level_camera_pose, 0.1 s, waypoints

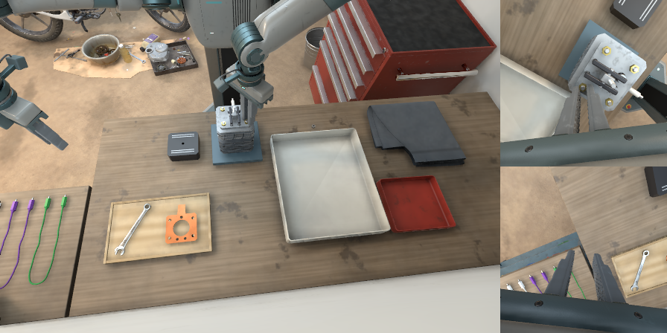R -514 585 356, 0 100 0, 91 0 -41, 33. L 9 629 475, 0 100 0, -72 0 69, 12. Base. Camera 813, 2 90 44, 100 -2 0
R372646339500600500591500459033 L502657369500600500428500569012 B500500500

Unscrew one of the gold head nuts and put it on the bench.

L502657369500600500409501541000 B500500499
